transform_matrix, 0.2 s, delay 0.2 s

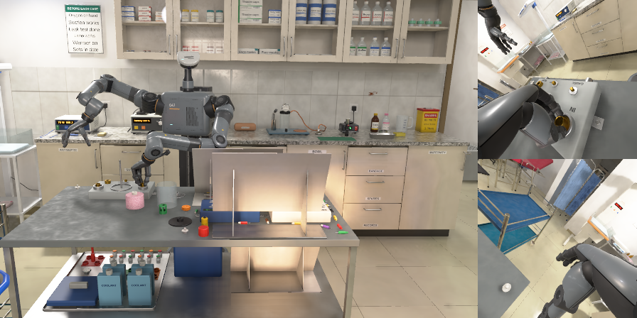R 439 -482 223, -1 0 -100, 39 -92 -1, 96, tips 17 -13 122, 29 106 123, 6 107 125, -18 107 121. L 534 -79 72, -1 0 -100, 37 93 0, 15, tips 16 -31 123, 25 -64 125, 6 -61 125, -14 -43 56. Base. Camera 2275 731 656, -95 -18 -24, -19 98 2
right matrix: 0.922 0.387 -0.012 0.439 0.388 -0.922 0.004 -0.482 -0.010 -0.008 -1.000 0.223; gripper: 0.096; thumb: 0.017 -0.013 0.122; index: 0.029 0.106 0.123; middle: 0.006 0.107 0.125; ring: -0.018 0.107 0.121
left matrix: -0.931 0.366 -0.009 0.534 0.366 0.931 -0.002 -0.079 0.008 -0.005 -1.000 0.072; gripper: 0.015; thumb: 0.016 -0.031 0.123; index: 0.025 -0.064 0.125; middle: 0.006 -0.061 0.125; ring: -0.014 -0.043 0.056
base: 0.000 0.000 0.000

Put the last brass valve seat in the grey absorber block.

right matrix: 0.922 0.388 -0.013 0.439 0.388 -0.922 0.004 -0.482 -0.010 -0.009 -1.000 0.223
left matrix: -0.931 0.366 -0.010 0.534 0.366 0.931 -0.002 -0.078 0.008 -0.006 -1.000 0.071; gripper: 0.021; thumb: 0.017 -0.027 0.123; index: 0.025 -0.068 0.125; middle: 0.006 -0.064 0.124; ring: -0.013 -0.042 0.056
